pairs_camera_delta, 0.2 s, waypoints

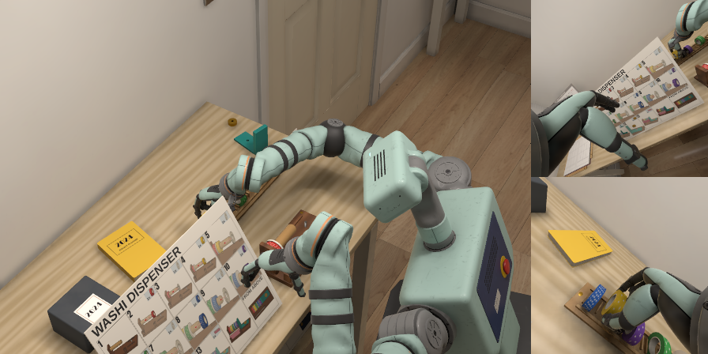R -134 102 2008, -7 79 60, -84 -38 40, 25, tips 13 13 104, 13 66 106, 5 37 58. L 18 198 1538, 2 71 70, 95 22 -24, 81, tips 13 10 103, 18 -89 104, 3 -90 105. Base. Camera 1533, -1 -71 -70

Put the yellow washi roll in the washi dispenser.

R: position x=+10 y=-27 z=-17 rotation rx=+0.1 ry=+0.0 rz=+0.0 grip=-15 thumb thumb_x=+1 thumb_y=+11 thumb_z=-2 index index_x=+1 index_y=-11 index_z=-1 middle middle_x=+0 middle_y=+0 middle_z=-1 | L: position x=+0 y=+0 z=+0 | base forward=+0 left=+0 turn_left=+0.0
